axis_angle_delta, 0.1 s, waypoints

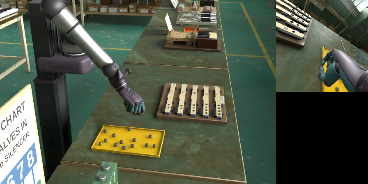R 433 -293 872, 0 0 -100, 94 -34 0, 0, tips 17 35 106, 19 56 108, 7 44 64, -10 41 57, -22 41 51. Base. Camera 697 -1621 1621, -17 89 -42, 98 18 0

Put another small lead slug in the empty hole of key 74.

position: 3.5 3.4 0.0; rotation: 0.04 -0.02 1.00 2.3; gripper: 0.1; thumb: 0.1 0.6 -0.2; index: 0.1 -0.6 -0.3; middle: 0.0 0.0 0.0; ring: 0.0 0.0 0.1; little: 0.0 0.0 0.0
base: 0.1 0.0 0.0
